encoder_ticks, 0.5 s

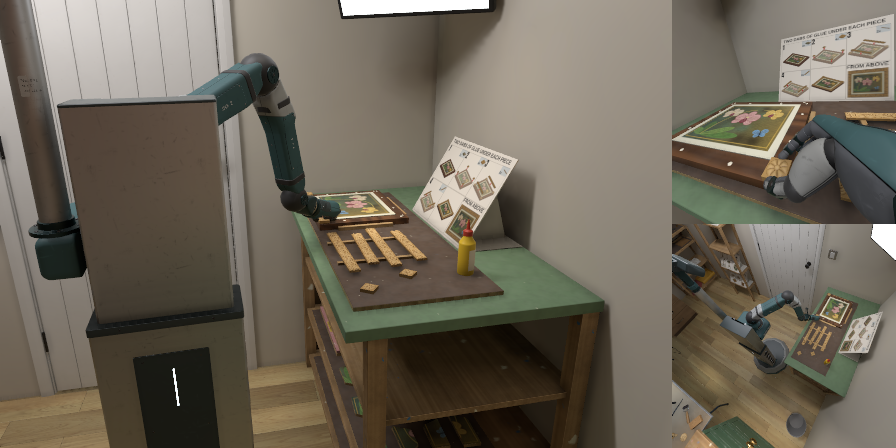R joints 47 60 106 -46 62, 516 -437 49, 76 -3 -65, -4 -100 1, 18, tips 16 23 124, 15 67 126, 7 45 63. Torso joints 691. Base. Camera -1010 -102 562, 92 -22 -32, -24 -97 -1
2584,2736,3257,1529,2757,18,16,23,124,15,67,126,7,45,63,691,0,0,2048

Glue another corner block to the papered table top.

2585,2741,3255,1526,2758,17,16,22,124,15,68,126,7,45,64,691,0,0,2048
